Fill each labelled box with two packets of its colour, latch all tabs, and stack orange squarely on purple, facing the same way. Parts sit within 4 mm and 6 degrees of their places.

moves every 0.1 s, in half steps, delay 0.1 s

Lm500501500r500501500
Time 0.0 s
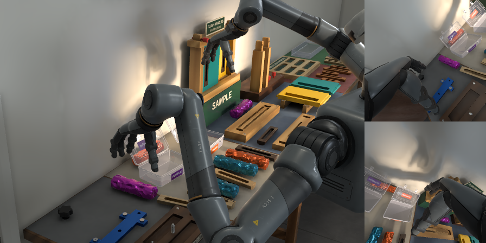C524 R532623646500600500431500572096t517487622i529606624m506607625r482607621e633605644 L476650526500600500569501428096t517513622i529394623m506393625r482393621e528664455

L498508511501510502500t500495502i499506501m500506500r501506500
L494520529504524502500t500489502i499511501m500512500r501512500
L490532547505536504500i499511501m500512500r501512500
L486542559506548505500t500489500i499512500m500512500r501512500
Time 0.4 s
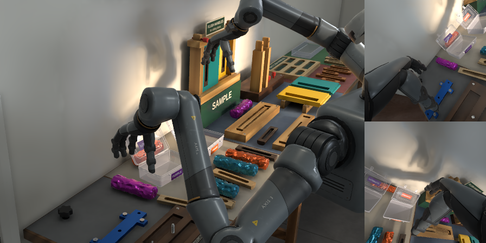C524 R532623646500600500431500572096t517487622i529606624m506607625r482607621e633605644 L475653530499600502560503420087t517506624i528403625m506401625r483402621e528665456

L484546566508554504500t500490500i499512500m500512500r501512500
L484548566510554503500t500490500i499511500m500511500r501511500
L484546566511554502500t500495500i500504500m500505500r500505500
L484546566511554502500t500496500i500503500m500503500r500503500
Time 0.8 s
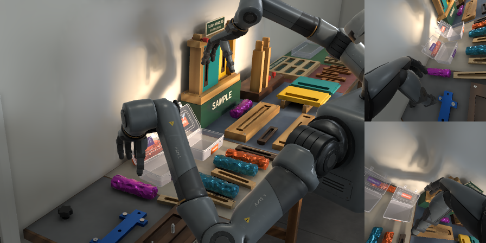C524 R532623646500600500431500572096t517487622i529606624m506607625r482607621e633605644 L471663544498600508525509404061t517494624i527416625m506415625r484416621e525667461

L483546565511554502500t500497500i500501500
L481546566511554502500t500497500
L481546566512554499500t500496500i500503500m500502500
L481546566509552499500t500488499i499508499m500505499
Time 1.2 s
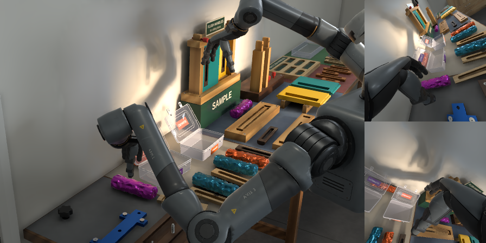C524 R532623646500600500431499572096t517487622i529606624m506607625r482607621e633605644 L468673559503599516485517403056t517490624i527417625m506417625r484417621e519667472

L482540557509546499500t500497500i500502500m500501500
L487530547507538500500t500502500i500497500m500499500
L493518527504524499500
L498508511
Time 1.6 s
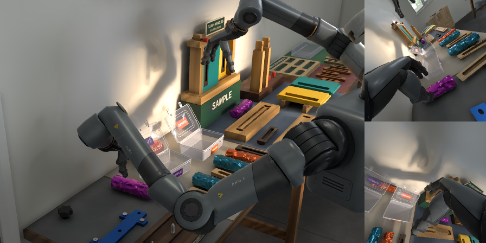C524 R532624646500600500431500572096t517487622i529606624m506607625r482607621e633605644 L465681571510597520455523414051t517487624i527419625m506418624r484417621e512664488

hold
hold
L499498498
hold
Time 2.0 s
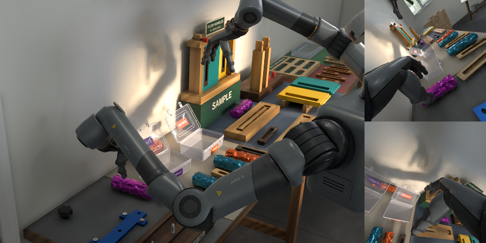C524 R532623646500600500431500572096t517487622i529606624m506607625r482607621e633605644 L465681572511597520454523414054t517489624i527417625m506418624r484417621e511664490

hold
L499498498
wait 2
L501502502
L506516508
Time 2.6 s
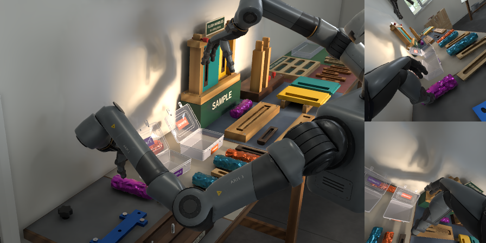C524 R532623646500600500431500572096t517487622i529606624m506607625r482607621e633605644 L464681572511597520454523414054t517489624i527417625m506418624r484417621e511664490

L509534516
L511546519
L510552517
L508548511
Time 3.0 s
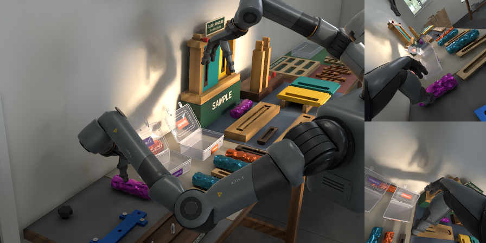C524 R532623646500600500431500572096t517487622i529606624m506607625r482607621e633605644 L466687574511597520454523414054t517489624i527417625m506418624r484417621e512666491

L505540506
L501536502
L500532500
L500520500
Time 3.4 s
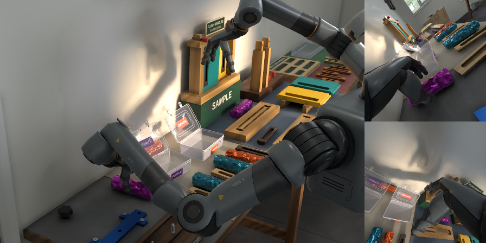C524 R532623646500600500431500572096t517487622i529606624m506607625r482607621e633605644 L467696576511597520454523414054t517489624i527417625m506418624r484417621e514669492

hold
hold
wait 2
L501498502t500497500i500503500m500503500r500503500
L502498503t500492500i499508500m500508500r501508500
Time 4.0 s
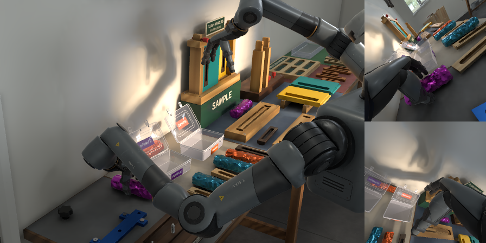C524 R532623646500600500431500572096t517487622i529606624m506607625r482607621e633605644 L467699576511597520454523414054t517489624i527417625m506418624r484417621e515670492

Lt500488500i499512500m500512500r501512500
Lt500497500i500501500m500501500r501506500
L500500500t500494499i500502500m500500499r500504500
Lt500490498i500503499m500500499
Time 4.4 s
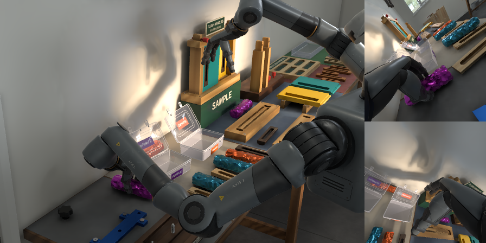C524 R532623646500600500431500572096t517487622i529606624m506607625r482607621e633605644 L467699577511597520454523414040t517482624i526426625m506426625r485427621e515670493

hold
L500496500t500490498i500506499m500504500r500503499
L500478500i500506499
L500456497
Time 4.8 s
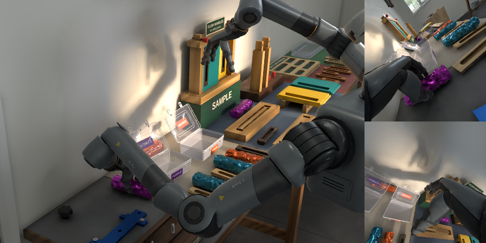C524 R532623646500600500431500572096t517487622i529606624m506607625r482607621e633605644 L467699577511597520454523414038t517480623i526425625m506425624r485426621e515670493

L499426491500496500500
L500406490500490503500
L519414509501468504500r500501500
L542438534501448504500
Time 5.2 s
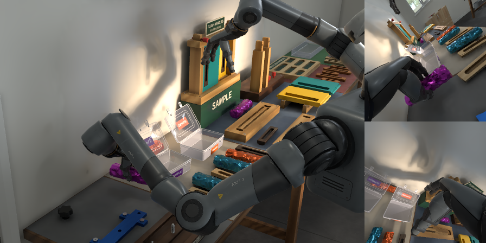C524 R532624646500600500431500572096t517487622i529606624m506607625r482607621e633605644 L467688575510597520456523413037t517480623i526425624m506426624r485427621e513667490

L556454550504438505500
L560462558504436505500
L557472558502436506500e524530502
L552482558502436506500e519530523
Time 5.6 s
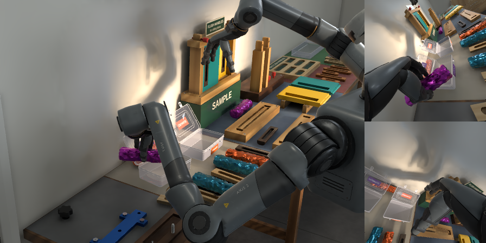C524 R532623646500600500431500572096t517487622i529606624m506607625r482607621e633605644 L476674584496597522496522403037t517480623i526425624m506426624r485427621e518672484

L545494559502436506500e516528543
L539506561500436507500
L530522562499434508500
L524534560499436508500
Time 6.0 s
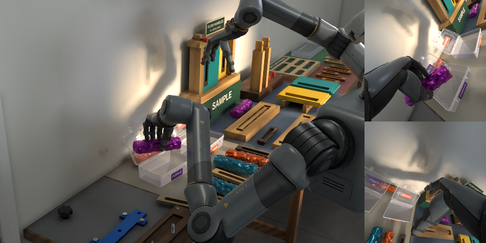C524 R532623646500600500431500572096t517487622i529606624m506607625r482607621e633605644 L486672596483597517540523411037t517480623i526425624m506426624r485427621e521677492

L516538550497448507500
L511534539498460504500
L504520519500478503500
L501506504
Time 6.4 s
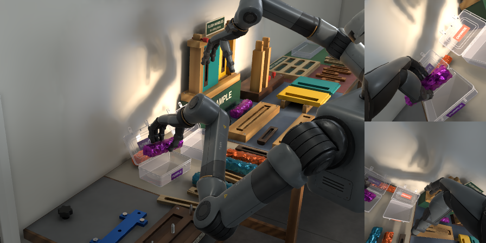C524 R532624646500600500431500572096t517487622i529606624m506607625r482607621e633605644 L489679607474596507570524433037t517480623i526425624m506426624r485427621e525681507

L499500498
hold
L498504501
L494524502
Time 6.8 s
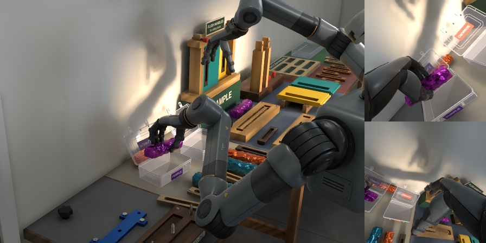C524 R532623646500600500431500572096t517487622i529606624m506607625r482607621e633605644 L490680608473596507572525435037t517480623i526425624m506426624r485427621e526681509

L492544503
L494550502t502491499m500503499r500502500
L498542501502500499500
L504526505
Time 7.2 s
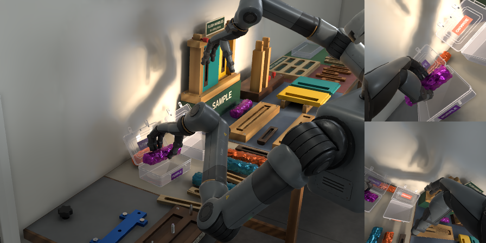C524 R532623646500600500431500572096t517487622i529606624m506607625r482607621e633605644 L488688608473596506572524435037t517480623i526425624m506426624r485427621e527682507

L506512508502500499500
L504510505511500492500
L499516498518500484500
L499524496513500488500
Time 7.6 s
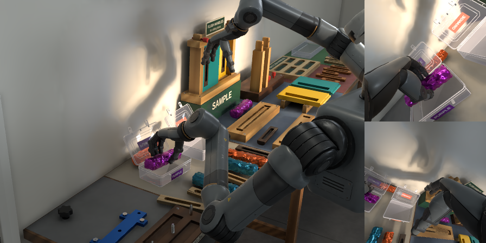C524 R532623646500600500431500572096t517487622i529606624m506607625r482607621e633605644 L489692610474596508573525436037t518480623i526425624m506426624r485427621e529684506

L497526492t499491498r500502499
L488516479
L476506460
L471500450e493494453
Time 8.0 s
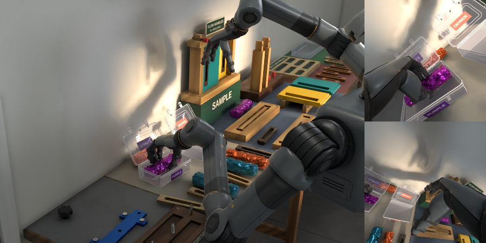C524 R532624646500600500431500572096t517487622i529606624m506607625r482607621e633605644 L488697608481597516574525438037t517480623i526426624m506426624r485428621e531686501

L468500446
L468498449
L469498451
L469500451
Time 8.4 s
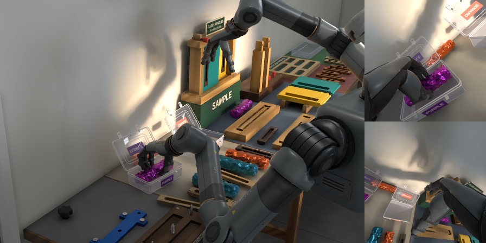C524 R532623646500600500431500572096t517487622i529606624m506607625r482607621e633605644 L482697598481597516574525438037t517480623i526426624m506426624r485427621e530685491

L470500452
L482500469
L495498489
hold
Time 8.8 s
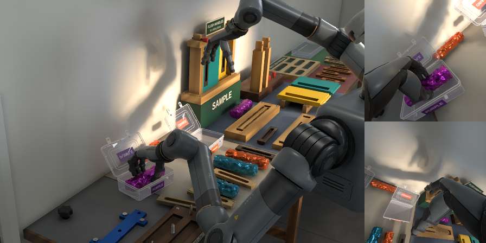C524 R532623646500600500431500572096t517487622i529606624m506607625r482607621e633605644 L475697588481597516574525438037t517480623i526426624m506426624r485427621e531684484

Lm500503499r500501500
hold
hold
hold
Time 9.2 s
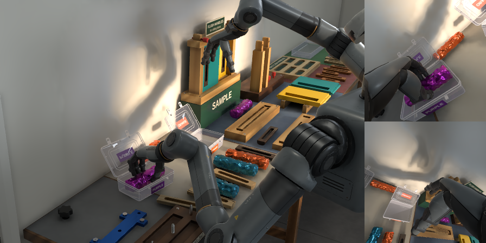C524 R532624646500600500431500572096t517487622i529606624m506607625r482607621e633605644 L475697588481597516574525438037t517480623i526426624m506426624r485427621e531684484

L503500500
hold
hold
L500500500502500499500
hold
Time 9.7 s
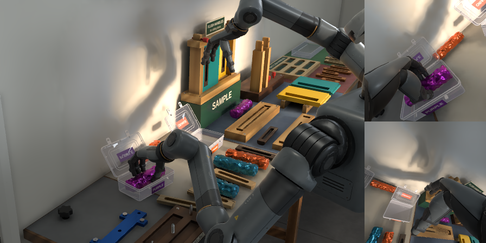C524 R532623646500600500431500572096t517487622i529606624m506607625r482607621e633605644 L476697588481597516574525438037t517480623i526426624m506426624r485427621e531684484

L497500492
L495498479
L492498469
L490498465
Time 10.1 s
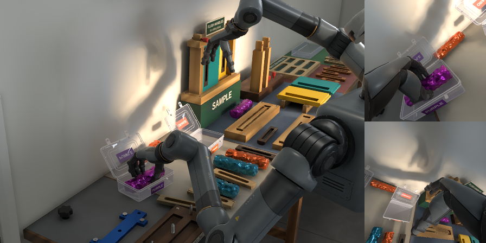C524 R532624646500600500431500572096t517487622i529606624m506607625r482607621e633605644 L475697586481597516574525438037t517480623i526426624m506426624r485427621e531684482

L490500465
L491500467
L494500475
hold
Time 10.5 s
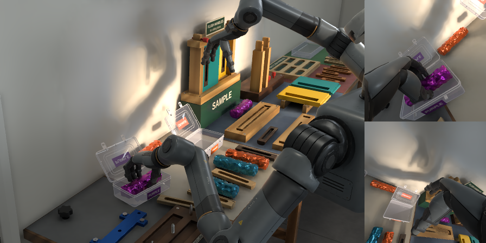C524 R532623646500600500431500572096t517487622i529606624m506607625r482607621e633605644 L473697578481597516574525438037t517480623i526426624m506426624r485427621e533683476

L498498497
hold
hold
Lt501490499
